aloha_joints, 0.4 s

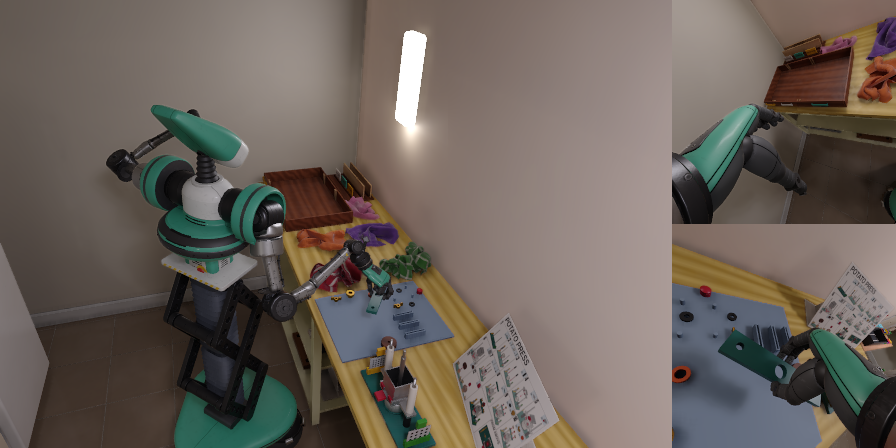R joints -18 16 33 123 -7 -92 53, 278 -528 953, 0 0 -100, 19 -98 0, 33, tips 15 22 124, 24 70 126, 6 70 125, -10 43 56, -22 42 51. L joints 30 80 0 129 78 -90 38, 395 314 1250, 0 0 -100, -100 0 0, 96, tips 15 12 123, 21 -106 124, 4 -106 125, -13 -107 122, -28 -104 102. Torso joints 389. Base. Camera -959 -1010 2044, 75 41 -52, 50 -86 4
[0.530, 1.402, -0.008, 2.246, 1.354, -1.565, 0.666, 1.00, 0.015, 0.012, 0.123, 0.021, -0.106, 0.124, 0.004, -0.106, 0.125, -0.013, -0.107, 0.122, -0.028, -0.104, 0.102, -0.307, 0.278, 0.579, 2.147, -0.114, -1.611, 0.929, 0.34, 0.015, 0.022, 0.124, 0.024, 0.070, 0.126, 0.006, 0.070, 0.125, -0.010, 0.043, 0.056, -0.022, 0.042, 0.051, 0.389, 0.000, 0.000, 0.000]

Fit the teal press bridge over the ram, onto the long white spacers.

[0.529, 1.402, -0.008, 2.245, 1.353, -1.565, 0.666, 1.00, 0.015, 0.012, 0.123, 0.021, -0.106, 0.124, 0.004, -0.106, 0.125, -0.013, -0.107, 0.122, -0.028, -0.104, 0.102, -0.474, 0.284, 0.938, 2.261, 0.229, -1.558, 0.625, 0.19, 0.017, 0.045, 0.118, 0.022, 0.058, 0.122, 0.006, 0.060, 0.122, -0.010, 0.043, 0.056, -0.021, 0.041, 0.051, 0.389, 0.000, 0.000, 0.000]
